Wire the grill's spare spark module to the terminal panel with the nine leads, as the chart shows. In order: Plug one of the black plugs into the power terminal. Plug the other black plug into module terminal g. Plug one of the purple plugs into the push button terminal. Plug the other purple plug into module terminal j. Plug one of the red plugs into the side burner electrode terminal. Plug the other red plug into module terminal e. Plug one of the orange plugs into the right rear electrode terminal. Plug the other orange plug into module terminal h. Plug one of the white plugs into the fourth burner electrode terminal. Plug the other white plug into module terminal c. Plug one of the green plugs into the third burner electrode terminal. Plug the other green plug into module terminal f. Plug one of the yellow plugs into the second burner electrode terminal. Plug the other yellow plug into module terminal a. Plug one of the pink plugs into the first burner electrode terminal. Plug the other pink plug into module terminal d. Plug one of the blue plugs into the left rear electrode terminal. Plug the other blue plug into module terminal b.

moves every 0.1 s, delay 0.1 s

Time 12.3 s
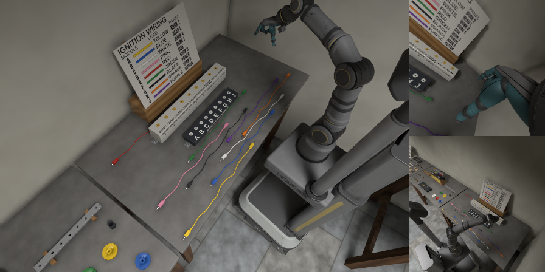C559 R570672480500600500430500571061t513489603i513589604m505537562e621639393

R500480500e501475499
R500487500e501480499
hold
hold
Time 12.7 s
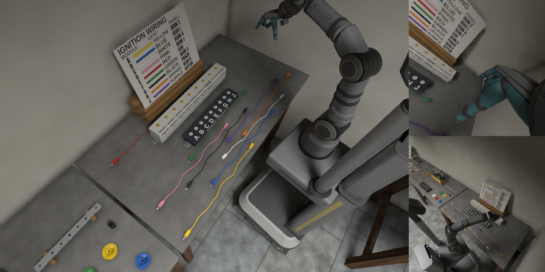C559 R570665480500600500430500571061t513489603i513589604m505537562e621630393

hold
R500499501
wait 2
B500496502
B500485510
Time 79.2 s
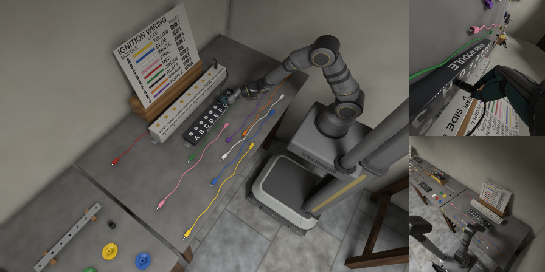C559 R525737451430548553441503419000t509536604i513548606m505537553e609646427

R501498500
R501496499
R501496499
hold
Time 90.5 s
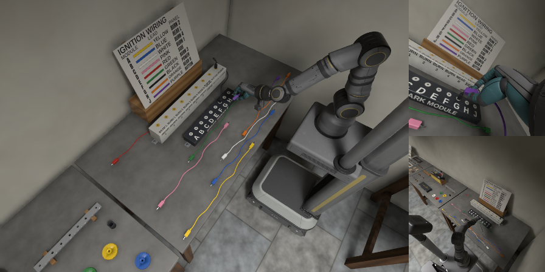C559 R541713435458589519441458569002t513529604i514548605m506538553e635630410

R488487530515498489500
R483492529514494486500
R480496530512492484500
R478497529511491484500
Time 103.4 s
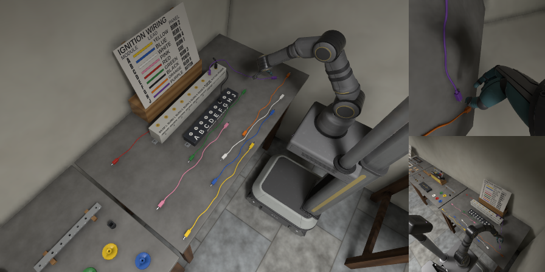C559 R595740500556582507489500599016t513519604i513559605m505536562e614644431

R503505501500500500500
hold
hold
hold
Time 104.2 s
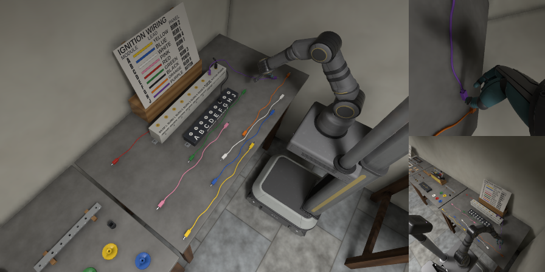C559 R598745500557582507488500599016t513519604i513559605m505536562e612646433

R511517501500498499500
R508512501
R505506501
hold
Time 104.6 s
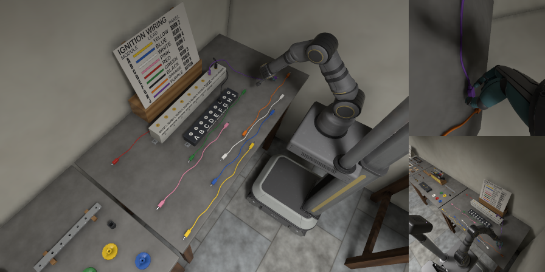C559 R601750500558581509486500599016t513519604i513559605m505536562e610648434

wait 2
Rt500502500i500498500
Rt500504500i500496500
Rt500504500i500496500
Rt500504500i500496500
Rt500504500i500496500
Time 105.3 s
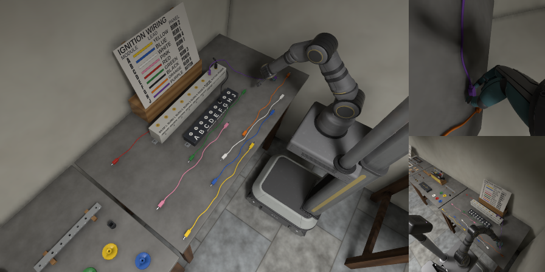C559 R602751500558581509486500599011t513523604i513556605m505536562e610648434

Ri500495500
Rt500503500i500495500
Rt500503500i501495500
Rt500504500i501495500
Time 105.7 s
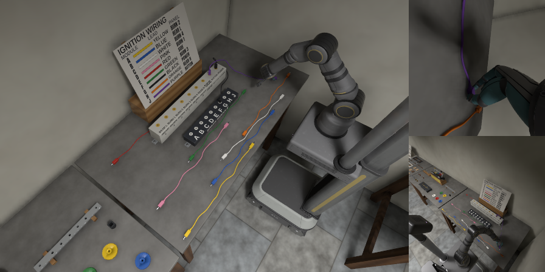C559 R602751500558581509486500599005t513526604i513551605m505536562e610648434

Rt499500500i500498500
Rt500509497i501490496m500500499
Rt502518493i503482492m500500497
Rt503524490i504478489
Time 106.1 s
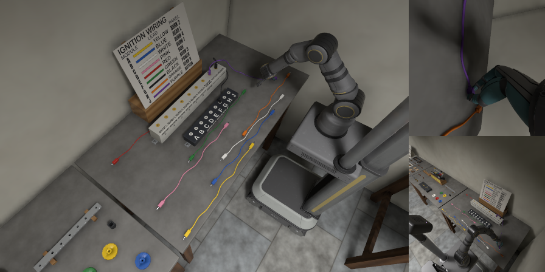C559 R602751500558581509486500599002t513527604i513548605m505536562e610648434

Rm500500497
Ri504478489m500500497
hold
Rm500500497
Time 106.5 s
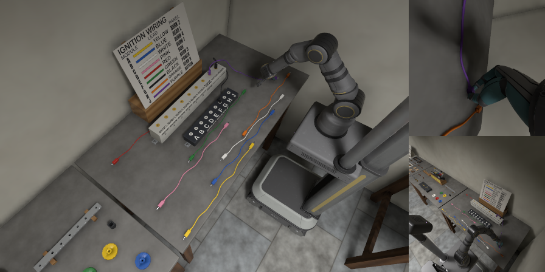C559 R602750500558581509486499599001t513529604i514548605m505537557e610648434

hold
hold
R499496501m500500498
R498491500
R495485499501499502500
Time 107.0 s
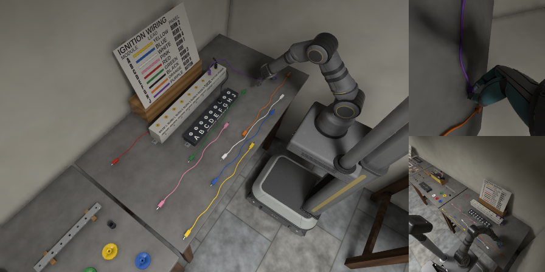C559 R602750500558581509486500599001t513529604i514548605m505537555e610648434

R492481497502498504500t504523490m500501498
R487479495503495507500
R483480493505493509500
R479483491507491513500
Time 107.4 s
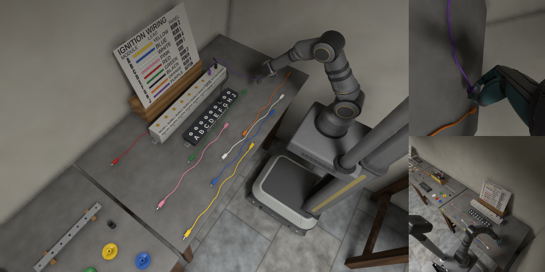C559 R598743499553584513482496598001t513529604i514548605m505538553e614644431

R477488489508489515500
R476490488508488517500
R476492488508488517500
R476492489509488517500
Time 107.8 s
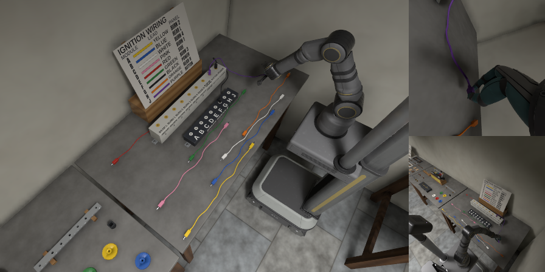C559 R589739496533590528471482594001t513529604i514548605m505538552e618639425

R476492489509488517500
R475492488509487517500
R475492488508487517500
R476493488507488517500
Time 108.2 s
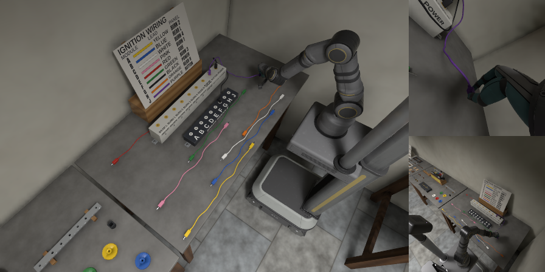C559 R579736492509591541462465586001t513529604i514548605m505538552e620637422

R478493489504489517500
R480493488500489516500
R483494487495490515500t505522490
R487494486489491514500
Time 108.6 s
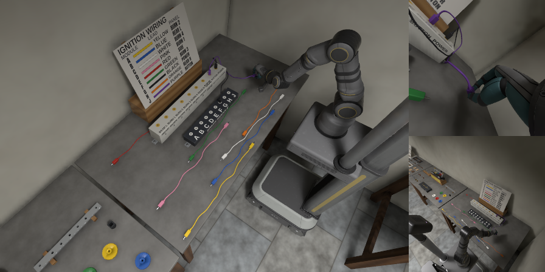C559 R571733487484588544459453578001t513529604i514548605m505538552e621637422

R489494486485491513500
R491494486483491511500
R491495485482492511500
R491495485481492511500
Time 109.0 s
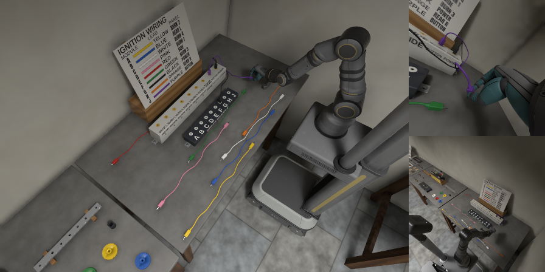C559 R566732481466591525457461582001t515529604i514548605m505538552e627634422

R491495486481492511500
R491496486482491511500
R490496486482491511500
R490496485481491511500
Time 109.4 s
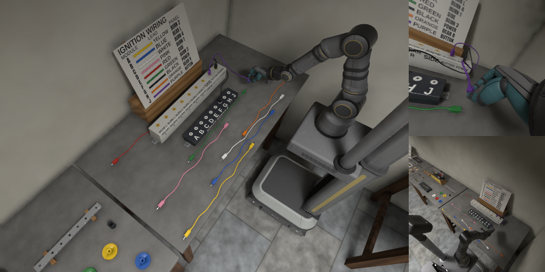C559 R562730475453588500453474584001t515529604i514548605m505538552e632633423

R490496485481492511500
R490496485481492511500
R490497485481492512500
R489497486482491512500
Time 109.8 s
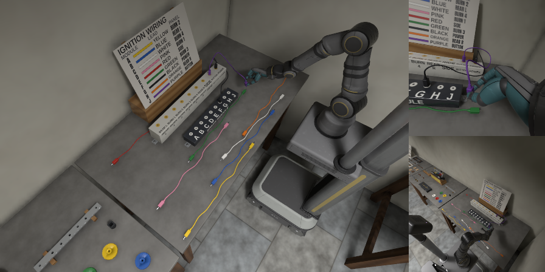C559 R558728468443578476447487584001t515529604i514548605m505538552e634633427

R488498486482492511500
R484500490485493509500
R480504496487494507500t501522491
R473508503492496505500
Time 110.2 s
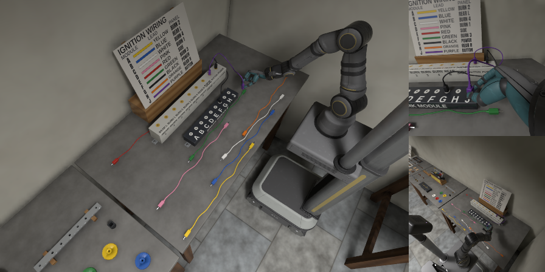C559 R553727463437563455440497580001t516529604i514548605m505538552e633636434

R468511509495497503500
R468513512498499502500e479520518
R472513512
R480510509
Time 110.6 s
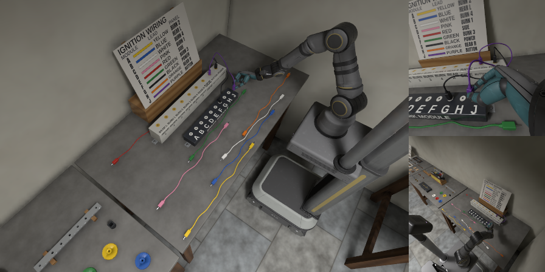C559 R542731466436557449437500578002t515529604i514548605m505538552e627642442

R488507506
R494503503
R498501502
hold
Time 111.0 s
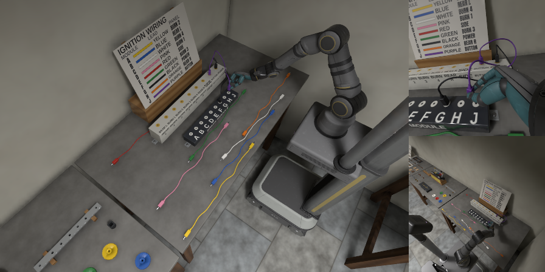C559 R538734467436557449437500578002t515529604i514548605m505538552e623646445

hold
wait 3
R501501501503500501500
R501502501506500502500
R502502501509500503500
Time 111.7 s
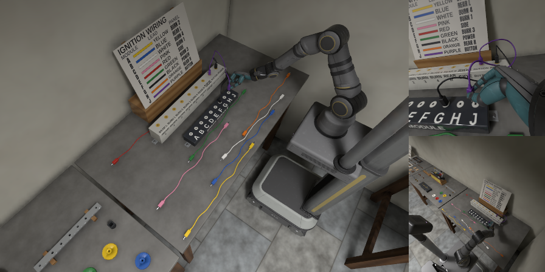C559 R538734468436558450438498578002t515529604i514548605m505538552e623646445

R502502501509500503500
R501503501
R501504501
R500505501
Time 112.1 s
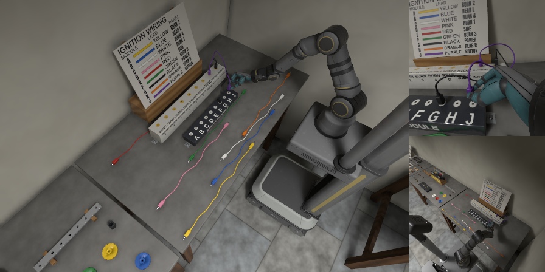C559 R538735468434560456438489578002t515529604i514548605m505538552e622647444

R500505501
R500505501
R500505500
R500506500
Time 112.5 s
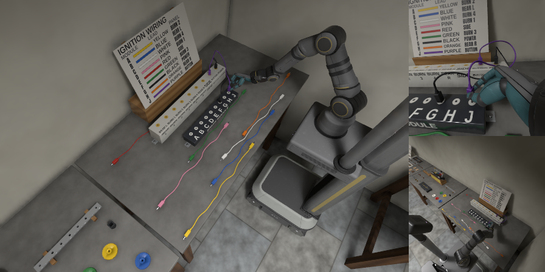C559 R538737468434560456438489577002t515529604i514548605m505538552e621648445

R500507500
R501508501
R500508500
R500507500500500500500
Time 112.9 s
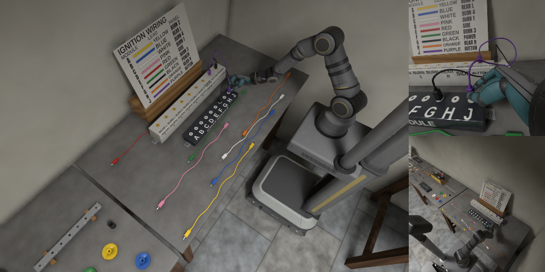C559 R538739469433560456438488578001t515529604i514548605m505538552e620650446

hold
Rt499522491
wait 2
R500501500t499511496i501488495
R500500501t501500500i500499500
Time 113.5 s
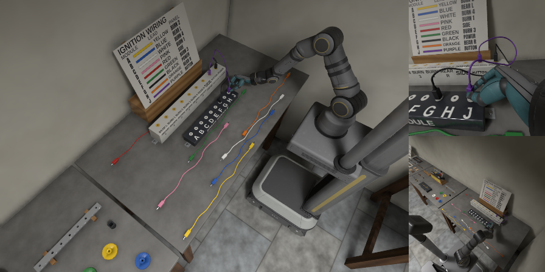C559 R538740469433560456438488578001t516529604i514548605m505538552e620650447

R500499501t500499500i500501500
R500498500t500499500i501501500
R500493499t499499500i500502500
R499489498t500498500i500503500
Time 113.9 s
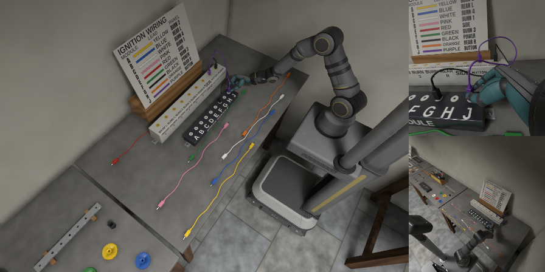C559 R538739469433560456438488578005t516526604i514550605m505538552e620650447

R499487497t500497500i500503500
R499488497t500498500
R499492498t498499500i499502500m500499504
Rm500500505
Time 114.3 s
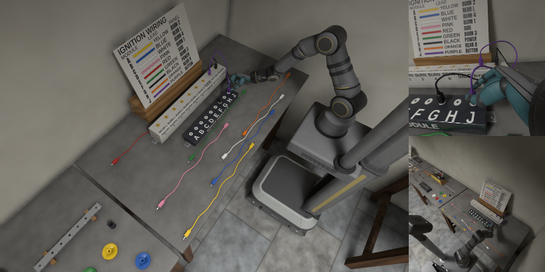C559 R538735468433560456438488578009t516524604i514553605m505538552e621647445

R500499500t497500500m500500506
Ri499501500m500500505
Rm500500504
Rt499502500i500497500m500500504
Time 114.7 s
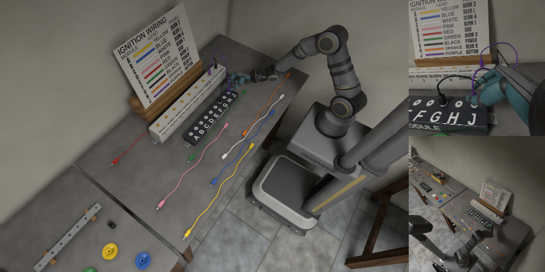C559 R538734467433560456438488578009t513524604i513555605m506537559e622647444

Rt500504500i501494500
Rt500504500
Rt500504500i501494500
Rt500504500i501494500
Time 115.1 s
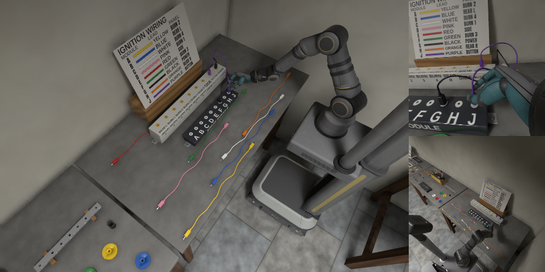C559 R538734467433560456438488578004t513527604i513550606m506537563e622647444

Rt500504500i501494500
Rt500504500i501494499
Rt500501500i500496499
Rt500508498i501490497m500500499
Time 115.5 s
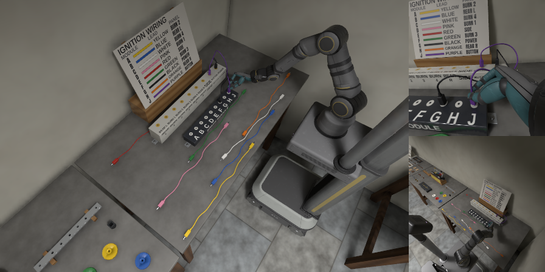C559 R538734467433560456438488578000t513530605i514546606m506537563e622647444

Rt501514495i502484494m500500497
Rt501518493i503481491
R500503500i503481491m500500497
R500505500t501518493m500500497
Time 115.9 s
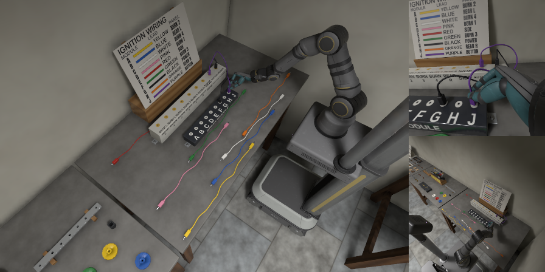C559 R538734467433560456438488578000t514530605i516544606m506537560e622647444

R500508500
R500512500m500500497
R499514500
R499515499
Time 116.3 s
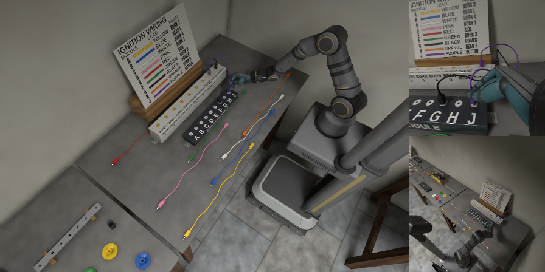C559 R538735467433559456438488578000t515531604i514544606m506537557e621648445

R499514499i504481492m500500498
R500514499
R500515499
R500516499m500501498
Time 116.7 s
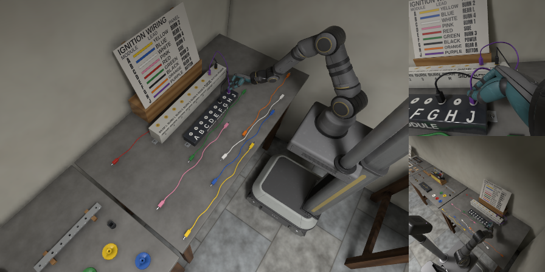C559 R538737468432559456438487577000t517533604i513546606m506537555e620649446

hold
R500514498
R499508498
R499502498
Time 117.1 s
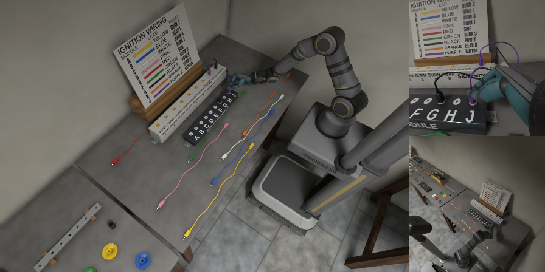C559 R538737468432558456438486577000t518533604i514546606m506538553e620649446

R499497498
R500495498
R500495499
R500496499
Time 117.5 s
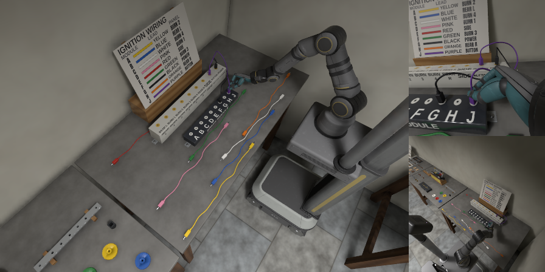C559 R538736468433560456438488578000t516533604i513546606m506538553e621648445

hold
hold
hold
hold
Rt500509496i502488495m500499502
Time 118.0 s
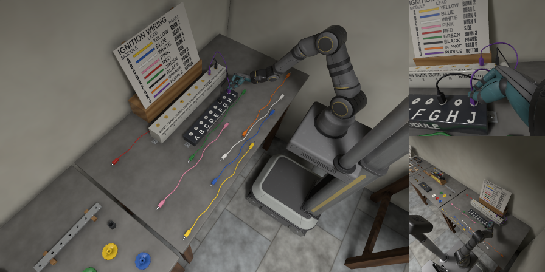C559 R538736467434560456438489578000t514532604i514545606m506538553e621647445

Rt499497500i500502499m500498506
Rt499488500i499513499m500500506
Rt499488500i499514499m500500507
Rt500490500i499513499
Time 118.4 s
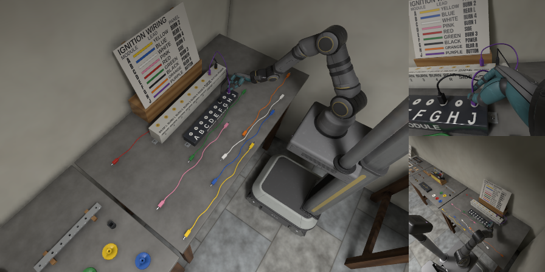C559 R538735467433560456438488577006t513526604i513552605m506537558e621647445

Rt500496500i500505500
hold
hold
R501499501
R502497502i500499500
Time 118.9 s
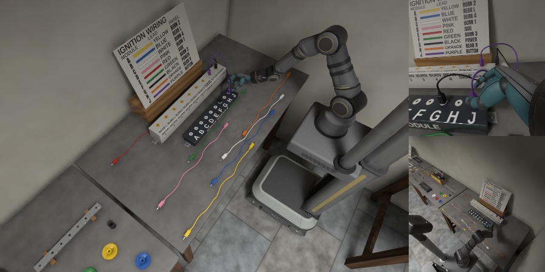C559 R538735467433560456438488578016t513519604i513560605m506537562e622647445

R506494504
R511490505
R518484504
R524478501
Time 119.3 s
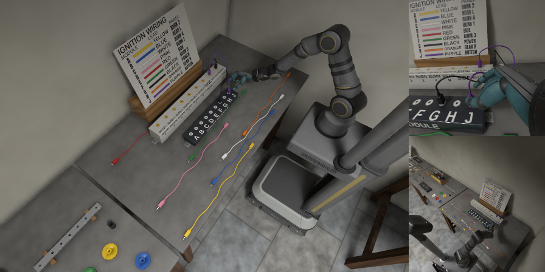C559 R540733468433560456438488578016t513519604i513559605m506537562e623646444

R531475495
R535474489
R535478484500500500500
R532483482
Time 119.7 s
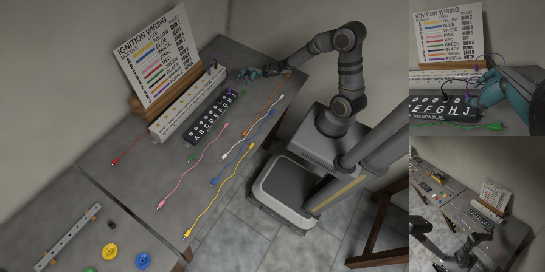C559 R552724466433560456438488578016t513519604i513559605m506537562e631638438

R524490484
R517495489
R509498494
hold
